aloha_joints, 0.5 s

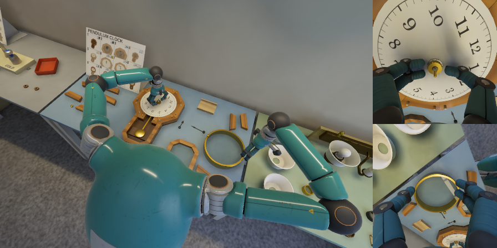R joints 83 111 -42 128 115 -92 -103, 351 -348 198, 0 1 -100, -85 53 0, 80, tips 0 -49 145, 12 48 146, -12 48 146. L joints 92 66 -65 94 -93 88 18, 546 242 46, 1 1 -100, 86 -51 0, 34, tips 0 26 129, 12 -25 131, -12 -25 131. Torso joints 406. Base. Camera -109 -154 907, 55 16 -82, 38 -92 7
[1.612, 1.151, -1.139, 1.639, -1.620, 1.533, 0.314, 0.27, 0.000, 0.026, 0.129, 0.012, -0.025, 0.131, -0.012, -0.025, 0.131, 1.455, 1.945, -0.738, 2.240, 2.009, -1.601, -1.800, 0.64, 0.000, -0.049, 0.145, 0.012, 0.048, 0.146, -0.012, 0.048, 0.146, 0.406, 0.000, 0.000, 0.000]

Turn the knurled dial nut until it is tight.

[1.586, 1.147, -1.103, 1.642, -1.637, 1.553, 1.423, 0.27, 0.000, 0.026, 0.129, 0.012, -0.025, 0.131, -0.012, -0.025, 0.131, 1.454, 1.945, -0.739, 2.240, 2.009, -1.601, -1.800, 0.64, 0.000, -0.050, 0.145, 0.012, 0.049, 0.146, -0.012, 0.048, 0.146, 0.406, 0.000, 0.000, 0.000]
